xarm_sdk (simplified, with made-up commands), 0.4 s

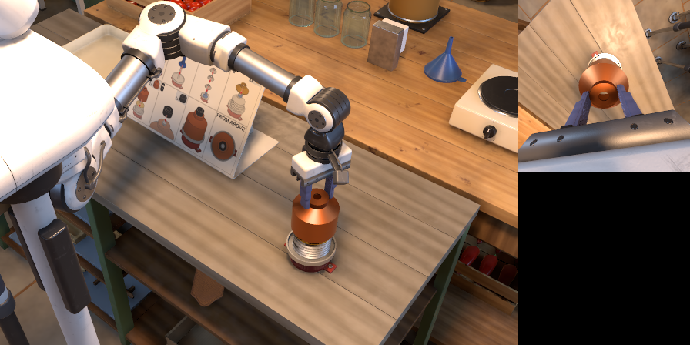R 626 -279 191, 1 1 -100, -94 35 0, 48. Base. Camera -151 -725 1087, 58 44 -68, 62 -79 1
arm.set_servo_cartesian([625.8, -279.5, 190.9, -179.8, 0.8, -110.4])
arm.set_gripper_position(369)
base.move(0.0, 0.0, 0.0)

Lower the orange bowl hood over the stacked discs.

arm.set_servo_cartesian([624.9, -279.0, 140.8, -179.8, 0.7, -110.4])
arm.set_gripper_position(264)
